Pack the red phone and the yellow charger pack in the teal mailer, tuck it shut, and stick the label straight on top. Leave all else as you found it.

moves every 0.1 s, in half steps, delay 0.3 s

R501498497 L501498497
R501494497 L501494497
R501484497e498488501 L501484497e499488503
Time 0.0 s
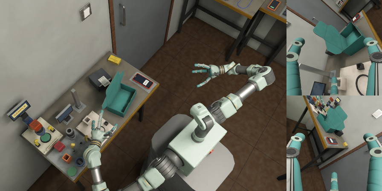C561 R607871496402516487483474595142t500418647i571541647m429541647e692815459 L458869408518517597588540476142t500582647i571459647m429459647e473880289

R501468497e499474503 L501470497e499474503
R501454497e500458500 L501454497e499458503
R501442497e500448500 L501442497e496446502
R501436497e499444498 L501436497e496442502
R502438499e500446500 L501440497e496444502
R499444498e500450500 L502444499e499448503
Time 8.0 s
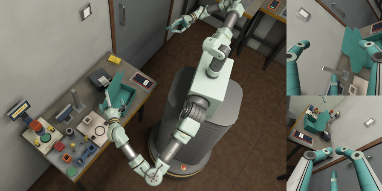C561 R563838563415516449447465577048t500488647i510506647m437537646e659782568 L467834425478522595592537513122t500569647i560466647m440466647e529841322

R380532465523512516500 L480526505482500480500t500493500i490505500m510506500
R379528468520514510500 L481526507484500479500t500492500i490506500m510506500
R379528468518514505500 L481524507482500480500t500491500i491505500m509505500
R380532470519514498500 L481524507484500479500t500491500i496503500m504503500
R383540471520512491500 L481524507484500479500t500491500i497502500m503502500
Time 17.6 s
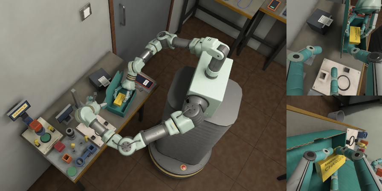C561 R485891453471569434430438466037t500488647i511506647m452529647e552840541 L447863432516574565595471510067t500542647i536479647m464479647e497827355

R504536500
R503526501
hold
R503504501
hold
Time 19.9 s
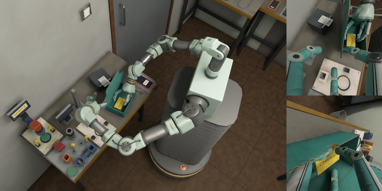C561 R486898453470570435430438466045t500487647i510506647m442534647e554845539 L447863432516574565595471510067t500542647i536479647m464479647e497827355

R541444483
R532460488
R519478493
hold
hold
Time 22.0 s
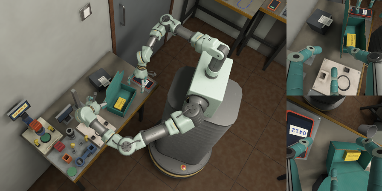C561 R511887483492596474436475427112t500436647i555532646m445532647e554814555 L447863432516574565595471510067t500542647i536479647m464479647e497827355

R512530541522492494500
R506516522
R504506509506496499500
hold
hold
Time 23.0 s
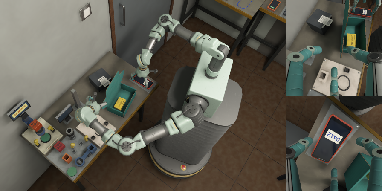C561 R516897499500600500445500416112t500436647i555532646m445532647e553813554 L447863432516574565595471510067t500542647i536479647m464479647e497827355

R504536500
R503532501
R503524501
R503518501
R503510501
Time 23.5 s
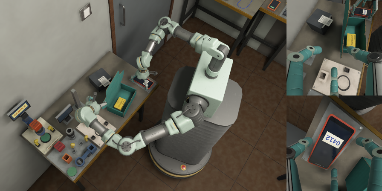C561 R516904499500600500444500417112t500436647i555532646m445532647e553818553 L447863432516574565595471510067t500542647i536479647m464479647e497827355

hold
hold
hold
Rt500505500i496497500m504498500
Rt500513500i489493500m510494500
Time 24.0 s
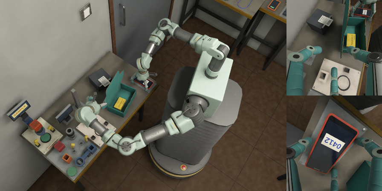C561 R516907499500600500444500417112t500436647i555532646m445532647e553821552 L447863432516574565595471510067t500542647i536479647m464479647e497827355

Ri489493500m511494500
Ri489493500m510494500
R502498499t500492500i494496501m510494500
Ri501500500m510494500
Rt500499500i497498500m502499500
Rt500512500i488493499m508495499
Rt500519499i480488497m515491497
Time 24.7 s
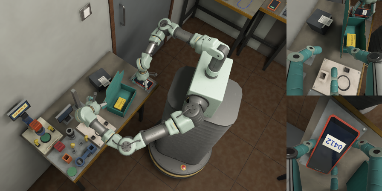C561 R516907499500600500444500417088t500445647i544525646m456525647e553821552 L447863432516574565595471510067t500542647i536479647m464479647e497827355

Rt500518499i480488496m517490496
R503498501t500519498i481487495m517489495
Rt500520498m513489496
Ri485486496m511489497
Rt500519498i487486496
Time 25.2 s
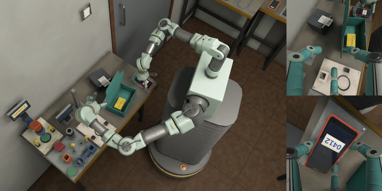C561 R516907499500600500444500417076t500445647i537523646m466521646e553821552 L447863432516574565595471510067t500542647i536479647m464479647e497827355

hold
Ri487485496m510488497
R503496501
R503488501i488484496m510487496
R502476499500498500500
R497460495500490500500
R495448489500480500500i489484496m509487497
R490442483500468500500
R487444477500458500500
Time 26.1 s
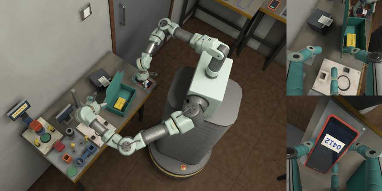C561 R516906499500600500445500417074t500445647i534523646m468521646e553820553 L447863432516574565595471510067t500542647i536479647m464479647e497827355

R485448472500454500500
R483452468500452500500i490484496m508487497
R482456466500452500500
R481458465500452500500
R481462463500452500500
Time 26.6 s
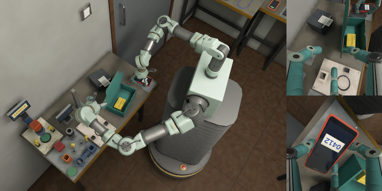C561 R513896495500600500465500406074t500444647i535522646m468520646e550813551 L447863432516574565595471510067t500542647i536479647m464479647e497827355

R480466461500452500500i490484496m507487497
R478470457500452500500
R474476455500452500500
R474484455500452500500i491483496m506487497
R474488453500454500500
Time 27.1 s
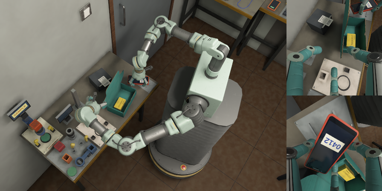C561 R509888488500600500500500400074t500444647i535521646m468520646e544809545 L447863432516574565595471510067t500542647i536479647m464479647e497827355

R474492453500454500500
R474496453498452501500
R473498455499452503500
R470498454499452503500i491485496m505487497
R470500454501452502500
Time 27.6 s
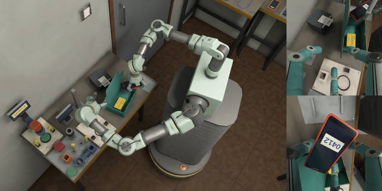C561 R503885477501600500535500406074t500444646i535521646m468520646e538809536 L447863432516574565595471510067t500542647i536479647m464479647e497827355

R468500455500452500500
R469500457500452500500
R467500458500454500500
R467502458501454502500
R467504458501454502500
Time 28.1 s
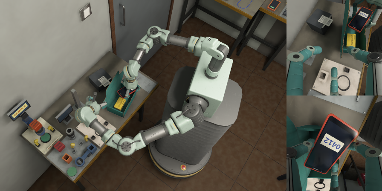C561 R496886467500600500566500425074t500443646i535521646m467519646e533813526 L447863432516574565595471510067t500542647i536479647m464479647e497827355

R475504465501460502500
R481502473500470500500
R491498485498482501500
hold
hold
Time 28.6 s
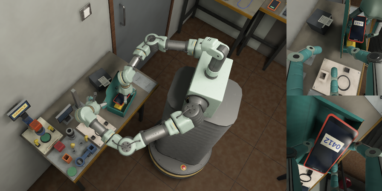C561 R488887458501600500587500451074t500443646i535521646m467519646e530817514 L447863432516574565595471510067t500542647i536479647m464479647e497827355

hold
hold
R501506502501500502500
R499516503
R498530505
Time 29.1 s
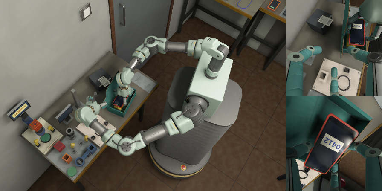C561 R487887456500600500591499459074t500443646i535521646m467519646e529818512 L447863432516574565595471510067t500542647i536479647m464479647e497827355

R496538506
R498542505
R499544503
R503540501
R503536501
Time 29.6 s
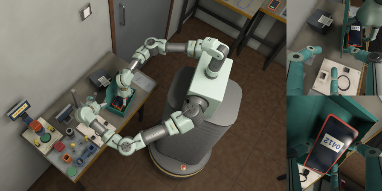C561 R486892457500600500591500459074t500443646i535521646m467519646e530821511 L447863432516574565595471510067t500542647i536479647m464479647e497827355

R503528501
R503520503
R503510501
hold
R503498501
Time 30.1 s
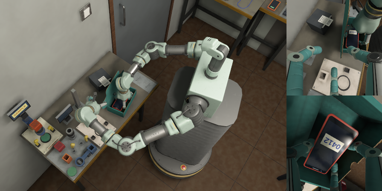C561 R486901457500600500591500459074t500443646i535521646m467519646e531828509 L447863432516574565595471510067t500542647i536479647m464479647e497827355

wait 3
Rt500495500i502501500m496502500
Rt500489499i504502500m493504500
Rt500487498i505503500m493504500
Rt500487497
R503498501t500490498i500499500m501500500
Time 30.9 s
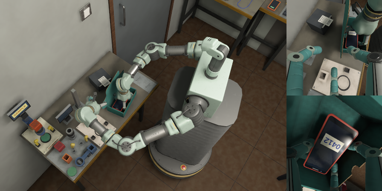C561 R486903457500600500591500459075t500442646i535521646m467520646e532829509 L447863432516574565595471510067t500542647i536479647m464479647e497827355

Rt500495500i498499500m503498500
Rt500502502
Rt500507503i498499500
Rt500510503
Rt500508501
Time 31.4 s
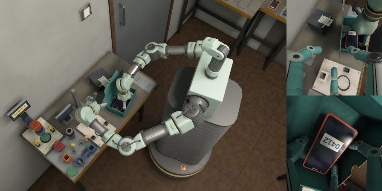C561 R486903457500600500591500458091t500428645i538522646m463522646e532829509 L447863432516574565595471510067t500542647i536479647m464479647e497827355

Rt500503499
hold
hold
R503490501t500499500
R503480501
R503462503
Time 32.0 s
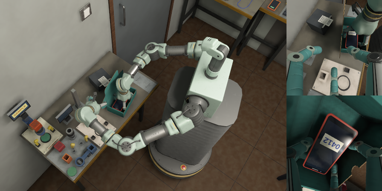C561 R486903457500600500591500459083t500437646i537522646m464521646e532829509 L447863432516574565595471510067t500542647i536479647m464479647e497827355

R503448503
R507436501t500501500
R510434498m499500500
R512442497
R512456497t500501500
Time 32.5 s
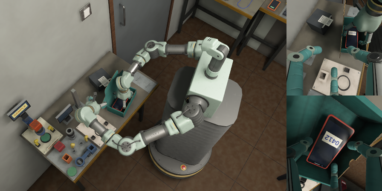C561 R486897457500600500591500458083t500436647i537522646m464521646e531826510 L447863432516574565595471510067t500542647i536479647m464479647e497827355

hold
hold
hold
R503496501
hold
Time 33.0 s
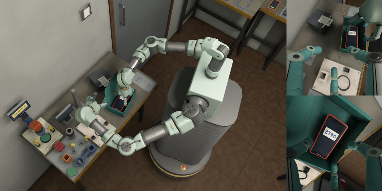C561 R487888456500600500591500458083t500438647i537522646m463521646e530818512 L447863432516574565595471510067t500542647i536479647m464479647e497827355

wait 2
R506490508497498503500t500513500m501500500
R513480518494496505500t500517500
R522460538488490512500t500515500m501500501
R532442556482486517500t500502500i499499500
R539430575475484523500t500502499i493496499m506496499
R539424588472482524500t500504500i499499501m500499500
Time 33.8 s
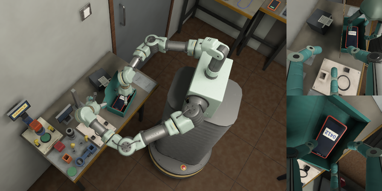C561 R488886458498600498592501460074t500451647i537522646m464521646e530818515 L447863432516574565595471510067t500542647i536479647m464479647e497827355

R532426598472480524500t500506500i496498500m505497499
R522432604472480526500t500511499i490494498m510495498
R508440609472480526500t500501500i502501500m498502500
R494448611471480527500
R474458609470478525500
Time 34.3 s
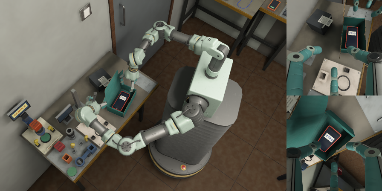C561 R494871474483596479595511471063t500458646i533519646m467519646e543816542 L447863432516574565595471510067t500542647i536479647m464479647e497827355

R455472607470478525500m496502501
R438490599471480527500 L499500507497500495500
R429506584472482526500 L498502514496500491500
R434516544480488518500 L503504530495498489500
R446516498487494510500 L515506542496496491500
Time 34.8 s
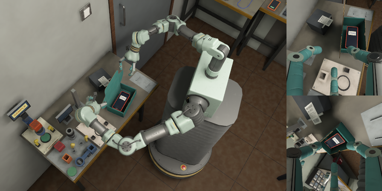C561 R489862497471584455595524482067t500458646i536521646m464521647e564822561 L447863432516574565595471510067t500542647i536479647m464479647e497827355

R463514464493502503500 L523508549497494493500
R475510450496504500500 L526508547499494494500
R481508454498506496500 L523506540
R485504463 L519504531499496498500
R492500477 L512500521
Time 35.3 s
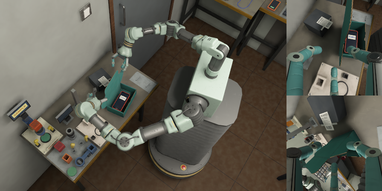C561 R477865501466575443594531484068t500458646i536521646m464521647e564830559 L449865440520575563592464513067t500542647i536479647m464479647e495827361

R498500490500502500500
R503498497
hold
hold
hold
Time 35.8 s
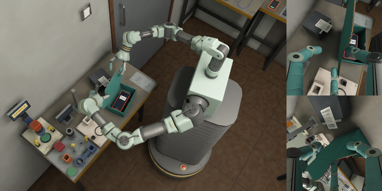C561 R474866495466575443594529481068t500458646i536521646m464521647e559831554 L451866445520575563592463515067t500542647i536479647m464479647e495828363

L502498499
R503498501499502498500 L502500499500498496500
R503500501495508494500 L502500499498492492500
R504502500492516488500 L504504498495484485500
R504504500487526482500 L503506497493474479500
R509504500483532477500 L504508494494468472500
